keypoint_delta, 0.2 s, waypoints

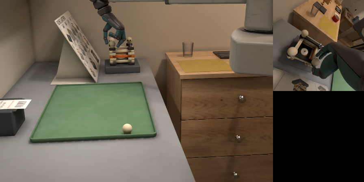R -113 293 1586, -24 97 1, 97 24 -8, 38, tips 15 21 122, 24 74 123, 7 74 123, -8 31 79, -18 32 70. Base. Camera 431, -1 31 95, 100 2 0

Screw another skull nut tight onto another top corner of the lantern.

R490500523538499403502501508t500500500i500500500m500500500r500500500l500500501 B500500500
